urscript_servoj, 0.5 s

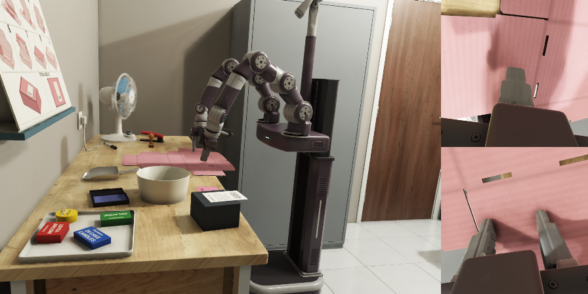R joints 3 29 31 95 23 26 -113, 448 -169 877, 3 17 -99, 100 -1 3, 50. L joints 11 37 11 103 46 33 -54, 485 184 917, 15 -37 -92, -7 -93 36, 0. Torso joints 715. Base. Camera 756 1655 1281, -22 -95 -20, -97 22 6
servoj([0.0467, 0.5108, 0.5336, 1.6497, 0.3966, 0.4573, -1.9679]) # right
rq_move(120) # right
servoj([0.1953, 0.6493, 0.1996, 1.7934, 0.8097, 0.5716, -0.9406]) # left
rq_move(255) # left
set_torso([0.715])
set_base([0.000, 0.000, 0.0000])

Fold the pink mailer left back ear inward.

servoj([0.0529, 0.2909, 0.8406, 1.6326, 0.8241, 0.2540, -2.4220]) # right
rq_move(119) # right
servoj([0.4001, 0.8131, 0.2346, 1.4720, 1.1110, 0.8449, -1.5931]) # left
set_base([0.000, 0.000, -0.0001])
